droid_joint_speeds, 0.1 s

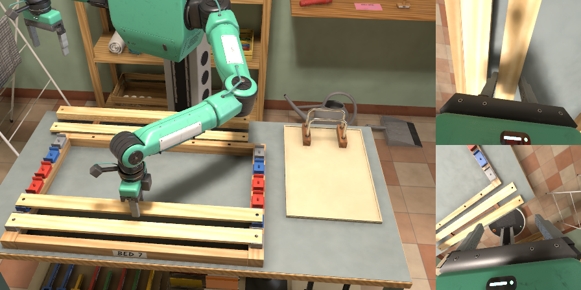R joints 115 36 -89 110 -66 97 -104, 487 -120 321, 0 0 -100, 0 -100 0, 110. L joints 78 39 -75 66 -101 92 -43, 734 348 67, 0 0 -100, -92 -38 0, 44. Torso joints 593. Base. Camera 1377 935 1012, -67 -35 -65, -46 89 0

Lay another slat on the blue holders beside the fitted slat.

[0.00, 0.00, 0.00, 0.00, 0.00, 0.00, 0.00, 0.00, -0.03, 0.00, -0.01, -0.01, -0.01, -0.03, -0.01, 0.69, 0.000, 0.000, 0.000, 0.00]
